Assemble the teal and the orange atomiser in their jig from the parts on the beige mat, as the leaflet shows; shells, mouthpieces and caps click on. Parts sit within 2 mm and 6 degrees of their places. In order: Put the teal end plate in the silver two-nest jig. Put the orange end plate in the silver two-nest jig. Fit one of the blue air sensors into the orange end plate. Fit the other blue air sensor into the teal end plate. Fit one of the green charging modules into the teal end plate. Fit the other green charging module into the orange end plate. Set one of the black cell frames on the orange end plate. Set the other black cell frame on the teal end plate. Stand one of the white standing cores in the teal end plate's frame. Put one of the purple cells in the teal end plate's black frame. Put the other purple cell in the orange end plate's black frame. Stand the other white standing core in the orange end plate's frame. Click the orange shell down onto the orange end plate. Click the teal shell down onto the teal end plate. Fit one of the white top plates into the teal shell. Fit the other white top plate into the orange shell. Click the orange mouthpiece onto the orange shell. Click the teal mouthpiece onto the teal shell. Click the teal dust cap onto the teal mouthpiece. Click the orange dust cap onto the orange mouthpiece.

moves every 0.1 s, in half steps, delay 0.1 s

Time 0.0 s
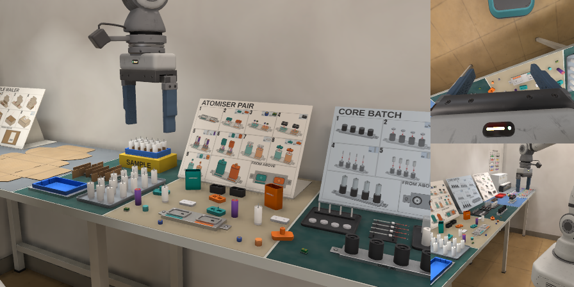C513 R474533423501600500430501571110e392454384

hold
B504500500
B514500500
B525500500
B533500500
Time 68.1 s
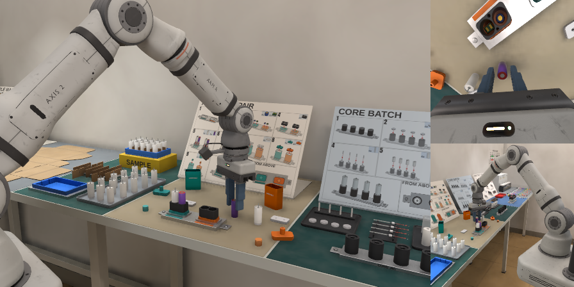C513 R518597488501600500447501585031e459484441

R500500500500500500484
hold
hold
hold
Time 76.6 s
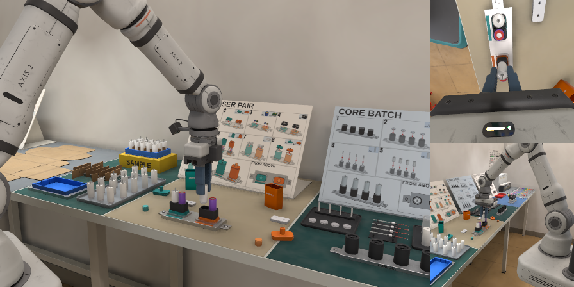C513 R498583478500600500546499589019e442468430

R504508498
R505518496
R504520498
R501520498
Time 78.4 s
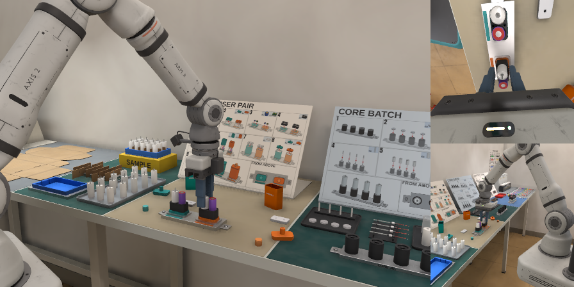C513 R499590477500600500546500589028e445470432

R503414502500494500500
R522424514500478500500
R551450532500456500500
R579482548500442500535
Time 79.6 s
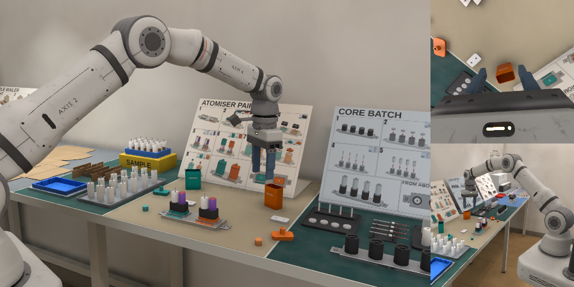C513 R540579501500600499457500590063e468497447

R519506512
R505500504501498498500
hold
hold
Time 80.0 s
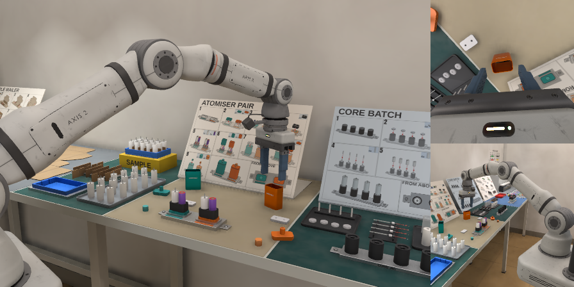C513 R546581504500600500446500584063e472505450

R503526502500492500500
R508552503500484500500
R508562503500488500500
R502552501
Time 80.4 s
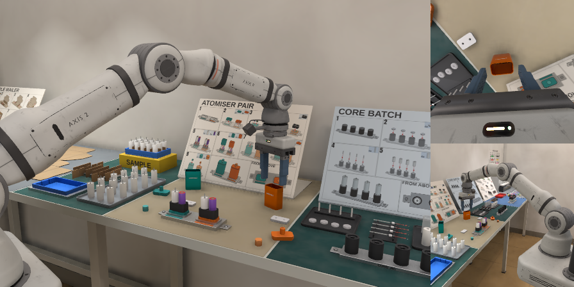C513 R546587505501600500441501581063e474507451

R498532499
R498514499
hold
R500498500
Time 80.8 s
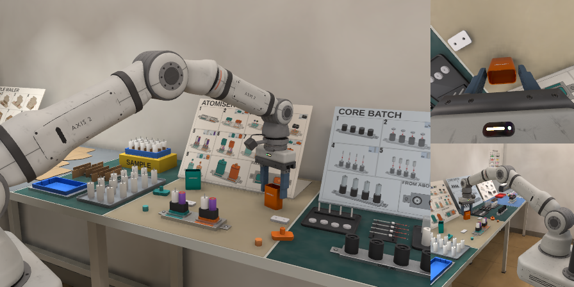C513 R547595505501600500439501580063e475510452

R500498500500500500481
hold
hold
hold
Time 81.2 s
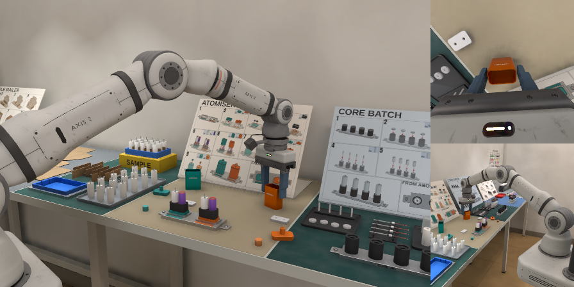C513 R547594505501600500439501580050e475510452

hold
hold
R500500500500500500494
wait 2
R500470500
R495438496500496500500
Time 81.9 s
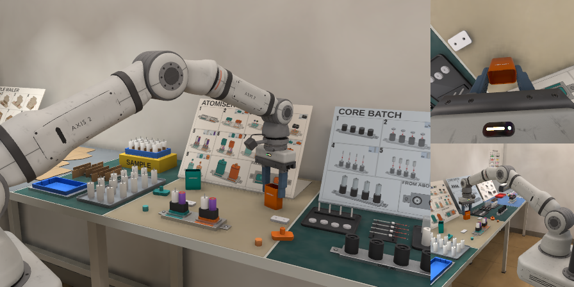C513 R547594505500600500439501580049e475510452

R475414483500488500500
R450410467500482500500
R427426451500478500500
R408450439499476502500
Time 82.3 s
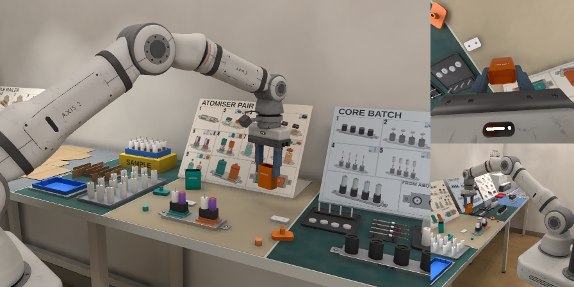C513 R539576500501600500432501573049e469498447

R400470433499474502500
R397480431499474502500
R397484431499476502500
R399488435499478502500
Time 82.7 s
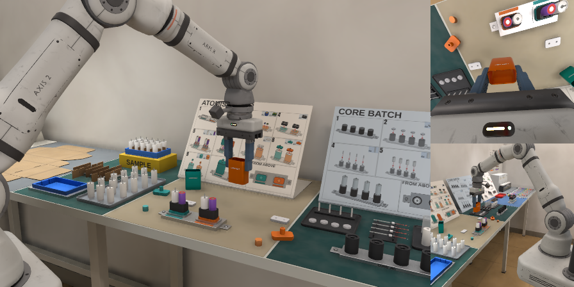C513 R515570485501600500418501557049e448472433

R416502445500478500500
R441516459500482500500
R470516480499490502500
hold
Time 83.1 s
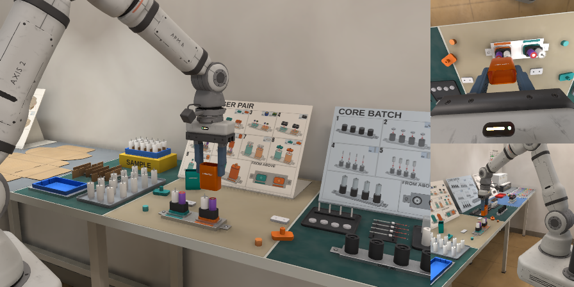C513 R501572476501600500411501547049e439465426

R500500500
hold
R500502500
R500514500500498500500
R500530500
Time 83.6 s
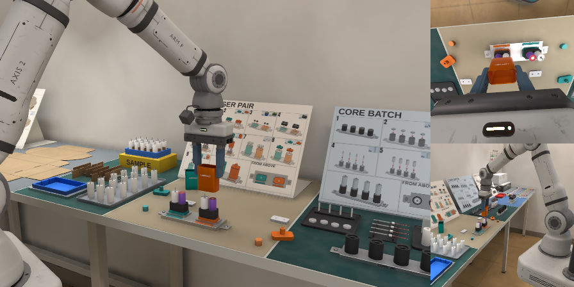C513 R501572476501600500411501546049e439465426

R500544500
R500548500
R500540500
R500528500
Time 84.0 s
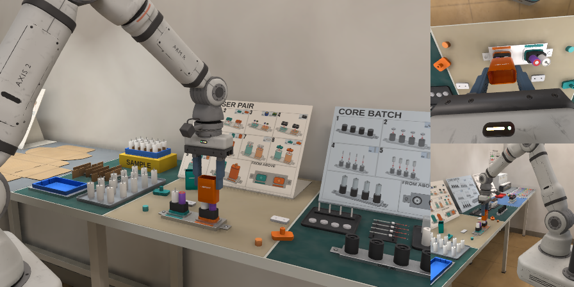C513 R501580476501600500411501546049e442467429

R500520500
R500520500
R500524500
R500526500
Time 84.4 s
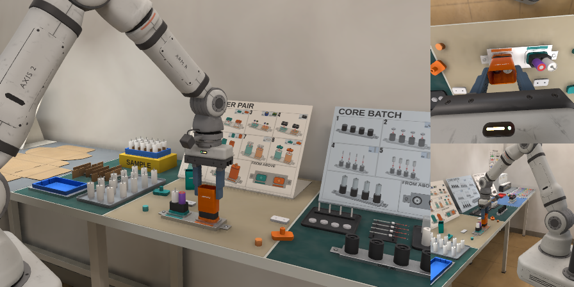C513 R501586476501600500411501546049e445469431

R500516500
hold
hold
hold
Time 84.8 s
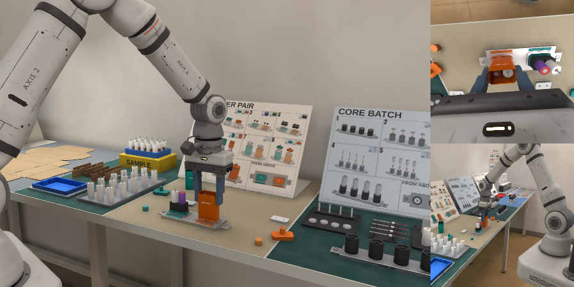C513 R501589476501600500411501546049e446470432

R501510498
R501520498
R500528500
R500536500
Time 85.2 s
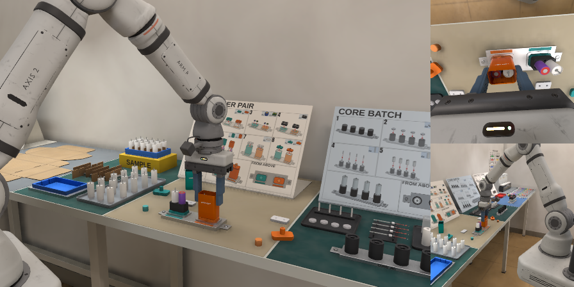C513 R501589476501600500411500546049e446471432

hold
R498536499
hold
hold
R500518500
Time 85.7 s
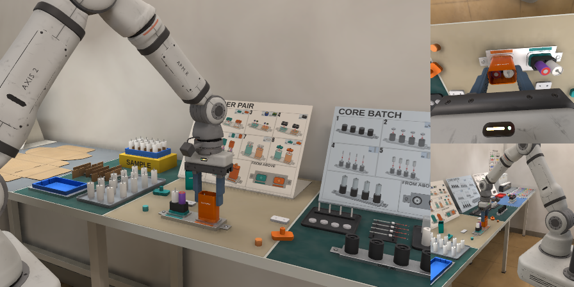C513 R501590476501600501411501545049e446471432

R500502500
R498496499
R498494499
hold
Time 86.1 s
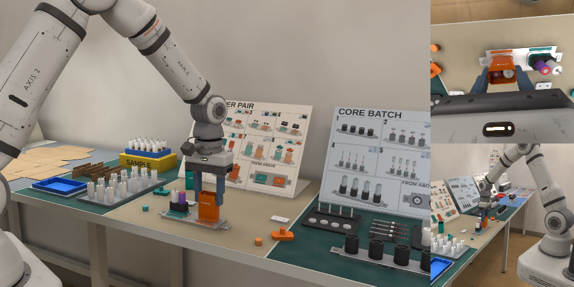C513 R501590476501600500411501546049e446471432

R500496500
hold
hold
hold
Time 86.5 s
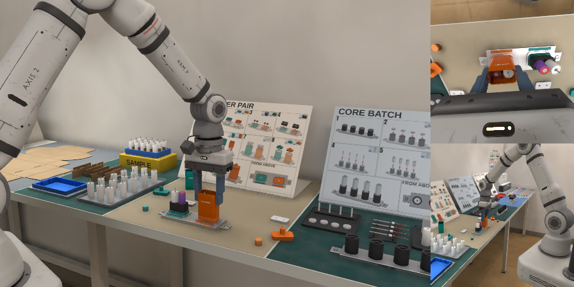C513 R501589476501600500411501546049e446470432

R500504500
R500506500500500500510
R500506500500500500509
hold
hold
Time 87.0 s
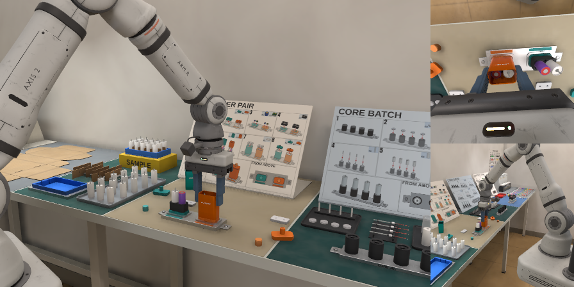C513 R501590476501600500411501546049e446471432

hold
hold
hold
hold
R500494500
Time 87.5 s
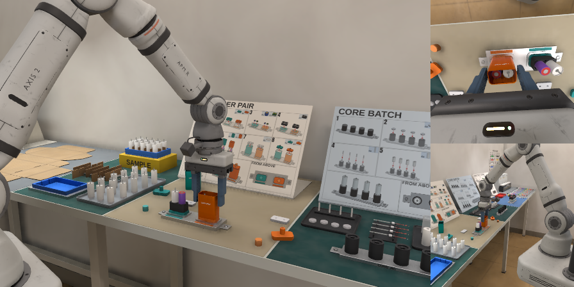C513 R501590476501600500411501546058e446471432

R498472499
R500446500
R499424504500498500500
R497416518500492500500
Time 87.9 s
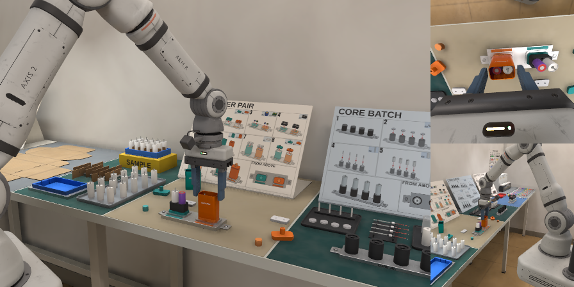C513 R501584476501600500411501546058e444469430

R487438553500480500500
R480468588500472500505
R477498609500470500500
R476514610500472500500
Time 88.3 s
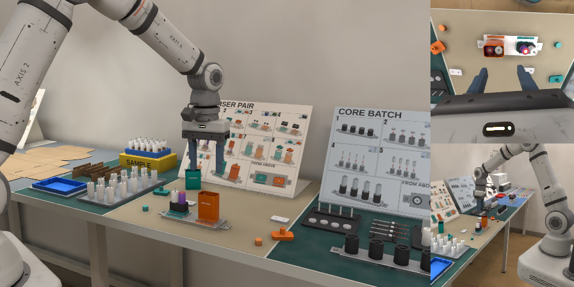C513 R499571490501600500405501531062e440469435

R474520609500474500500
R474524609500474500500
R475524607502472501500
R475522607502472501500
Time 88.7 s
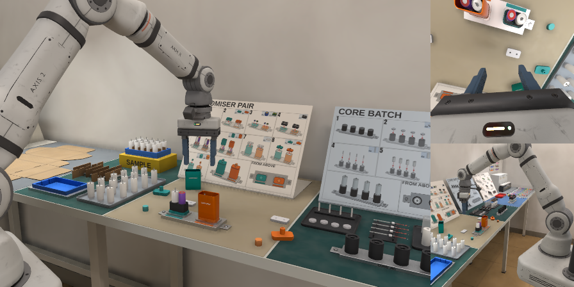C513 R493575514501600499401501511063e442478450

R475522607502472501500
R477522606500474500500
R480520588501478498500
R484514566503482500500
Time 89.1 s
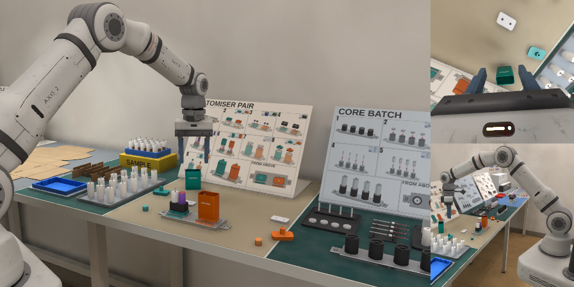C513 R489579534500600499400500493063e443488461

R492506534
R497502510
R500498500500500500500
hold
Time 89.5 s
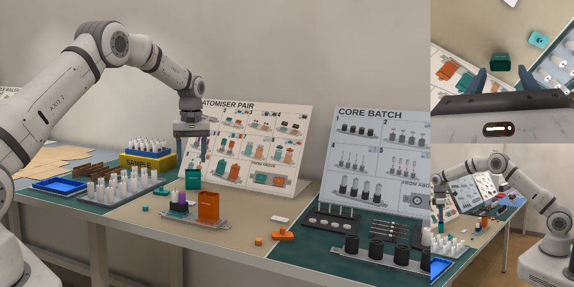C513 R487581544501600500401501485063e443495467

hold
R503526502500508500500
R508552506500516500500
R506562505500512500500
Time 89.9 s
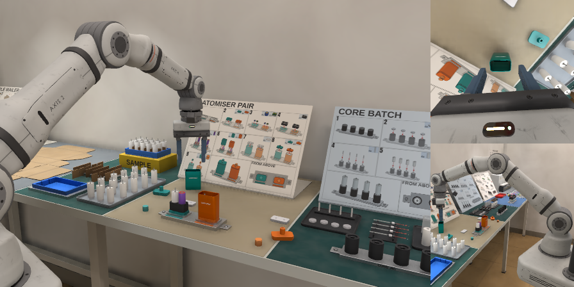C513 R488583544501600500401501487063e443496468

R502554501
R500532497
R500514500
hold
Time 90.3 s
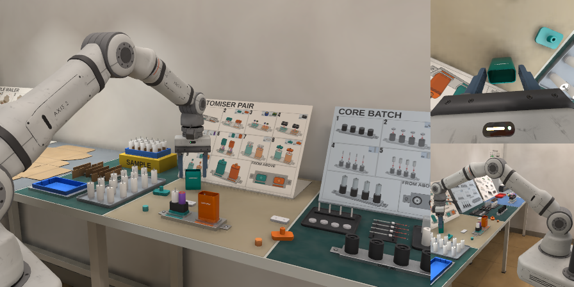C513 R488594544500600500400500492063e445500470

hold
R500498500500500500481
hold
hold
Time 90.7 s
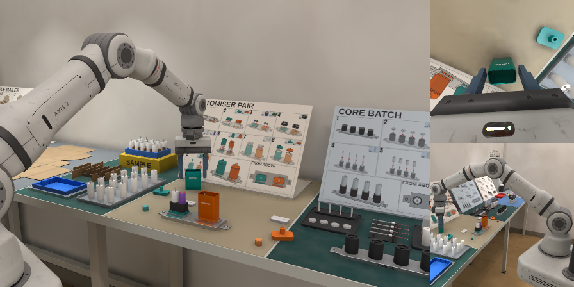C513 R488594544501600500400500492059e445501470

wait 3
R500500500500500500494
hold
hold
R500474500500502500500
R500448497500504500500
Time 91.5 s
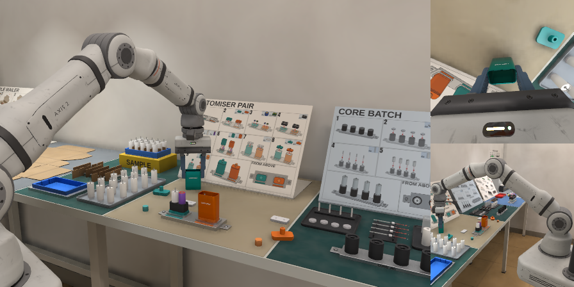C513 R488594544500600500400500492049e445501470

R499422479500510500500
R496416456500516500500
R494426430500522500500
R490446409500526500500
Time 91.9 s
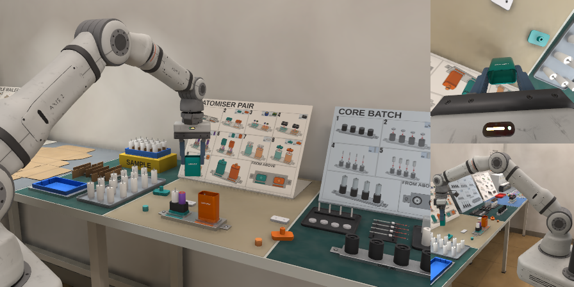C513 R488580540501600500400501499049e443492464

R489466396500528500500
R489478390499528502500
R489484390499526502500
R489486390499526502500
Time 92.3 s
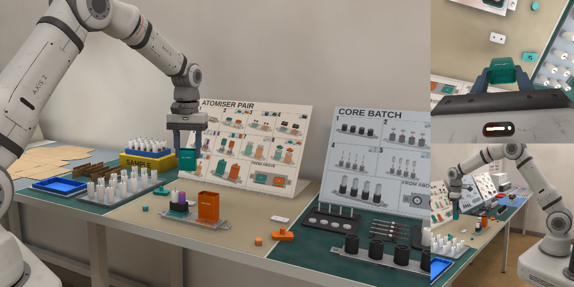C513 R485572518501600501402500520049e437475448

R489488390497526500500
R489492396497524500500
R492506415500522500500
R494516442500518500500
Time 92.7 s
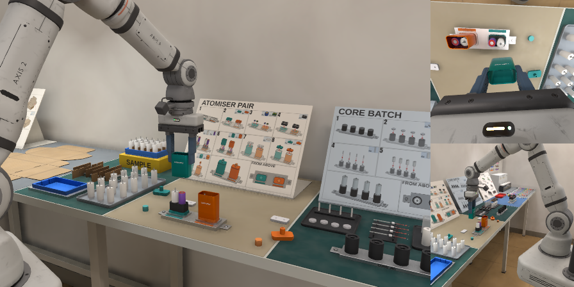C513 R483569495500600500407500538049e432465432

R496514472497510500500
hold
R501500498500500500500
hold
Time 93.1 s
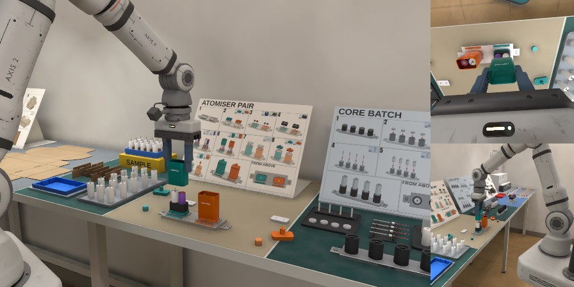C513 R481572487500600500411500546049e430463428

hold
R500516500
R502532501
R502544501
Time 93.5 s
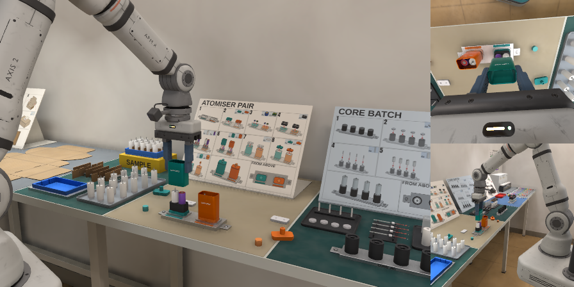C513 R482574487500600500411500546049e432464430

R500548500
R498540499
R500528500
R500522500
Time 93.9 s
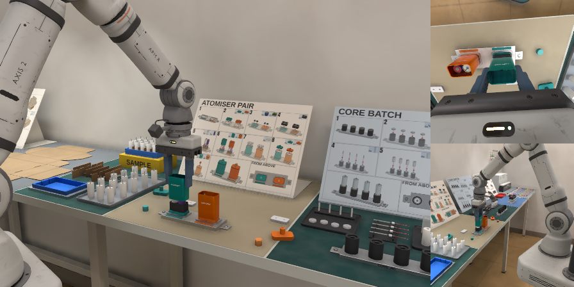C513 R482583487500600500411500546049e435466433

R500520500
R500522500
R500524500
R500518500
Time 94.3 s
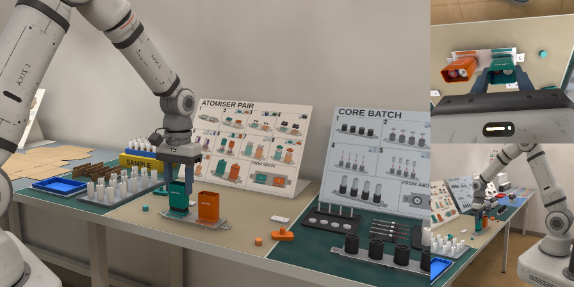C513 R482587487500600500411500546049e436467435

hold
hold
R500510500
R500518500
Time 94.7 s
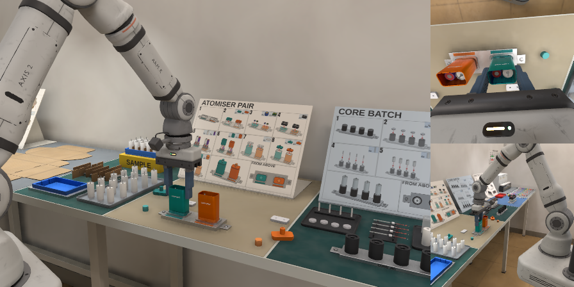C513 R482589487500600500411500546049e437468436

R500528500
R500534500
R500534500
hold
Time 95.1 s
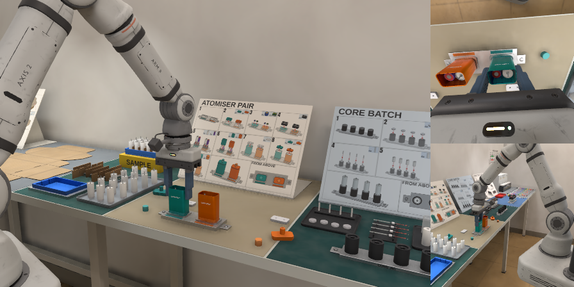C513 R482590487501600500411500546049e437468436

hold
R500518500
R500504500
R500498500
R500494500
hold
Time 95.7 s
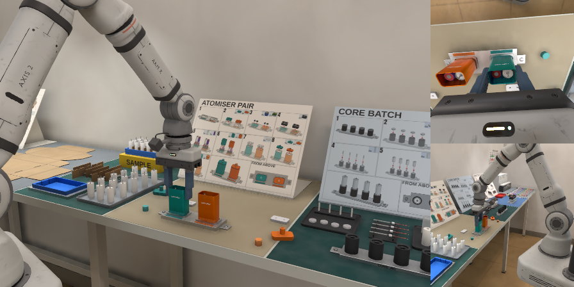C513 R482590487500600500411500546049e437468436

hold
hold
R500502500
R500506500500500500510
R500504500500500500509
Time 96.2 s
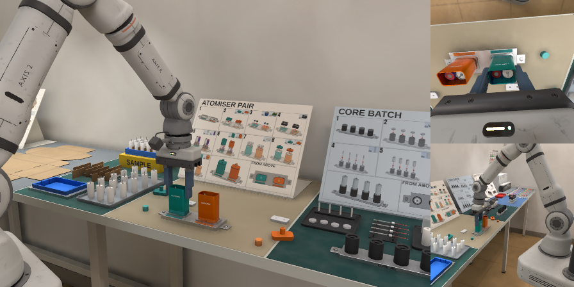C513 R482589487500600500411500546049e437468436

hold
hold
R500496500
R500468500
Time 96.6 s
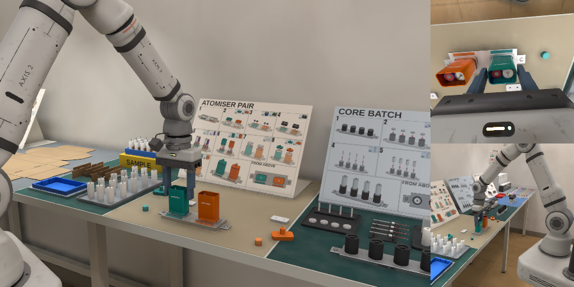C513 R482590487500600500411500546058e437468436

R500436503
R502418517
R505426536500502500500
R512480570
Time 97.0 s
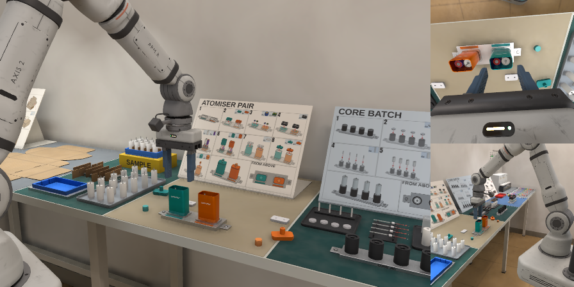C513 R482576490500600500411500546058e433465432

R516538591500502500500
R514566587500502500500
R510558563500502500500
R504532534
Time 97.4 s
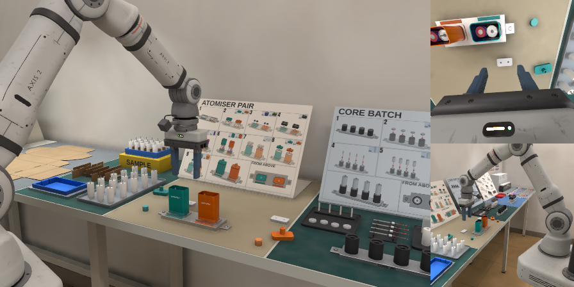C513 R485583507500600500412500547058e438472443

hold
R500502500
hold
hold
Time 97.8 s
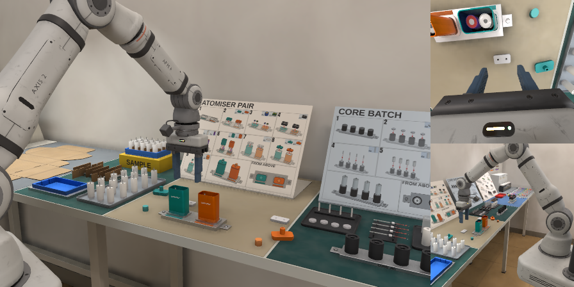C513 R486586510500600500412500548058e440476447

hold
R500534500
R500568500
R500580500
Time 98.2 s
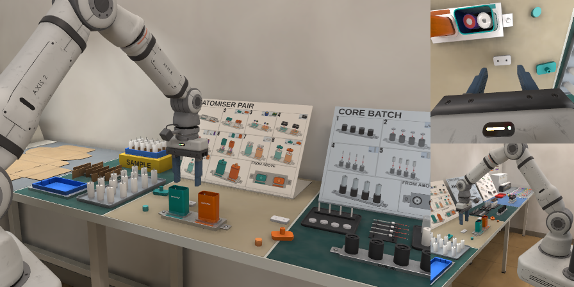C513 R486591509500600500412500548058e441477448

R500570500
R500542500
R500516500
hold
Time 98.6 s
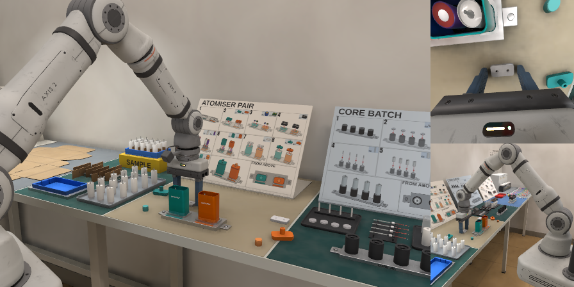C513 R486603510500600500412500548058e444483454

hold
R500500500501500498485
hold
R500498500
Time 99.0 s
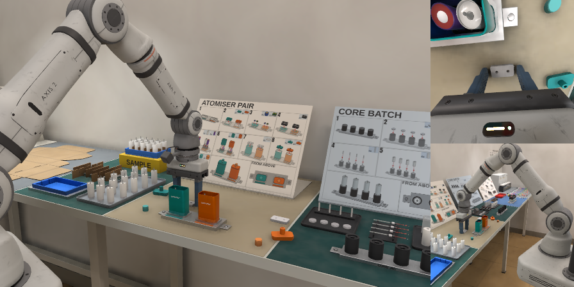C513 R486603510501600500412501548052e444483454

hold
hold
hold
R500476500500500500497
R498448499500500500497
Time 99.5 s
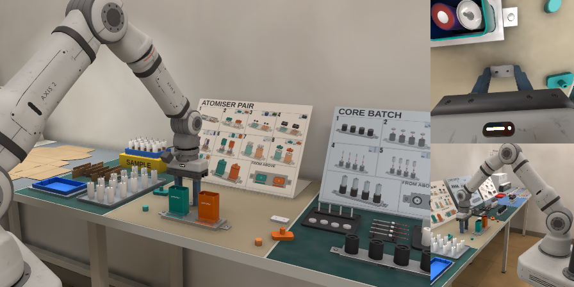C513 R486603510501600500412501548045e444482454

R497422490500500500497
R496408476500500500497
R492410451
R488422430
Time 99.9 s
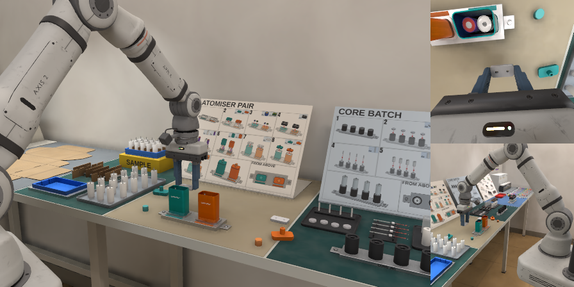C513 R486588507501600501412501548045e440475446

R485444415501500498500
R484466412
R489502439
R495532474
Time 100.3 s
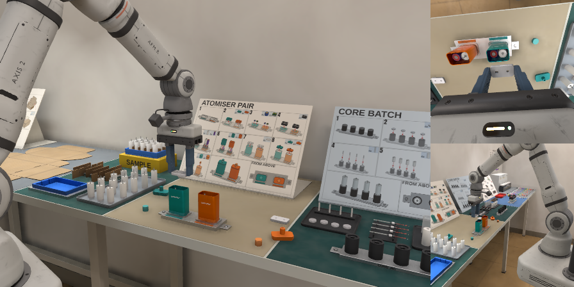C513 R482575490502600502412501548045e432464431

R499532494
hold
hold
hold
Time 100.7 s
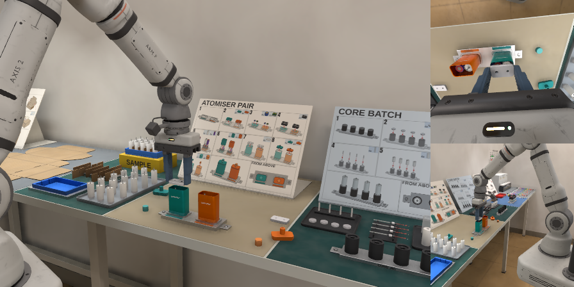C513 R481580487502600501412501548045e432464431

hold
hold
R500508500
R502516501503498500500
